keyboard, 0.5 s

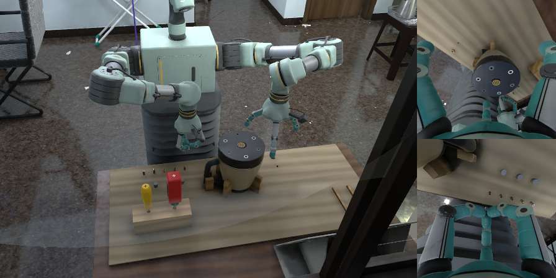R -53 908 1017, 0 100 -1, -100 0 8, 3, tips 0 -11 132, 9 5 133, -7 4 133. L 230 776 930, -1 100 0, -11 0 -99, 142, tips 0 97 137, 83 -48 138, -83 -48 138. Base. Camera 1046, 2 65 76, 100 -3 0

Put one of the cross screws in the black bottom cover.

R> d86 r67 s26 x3 index 1 0 1 L> d50 r4 s14
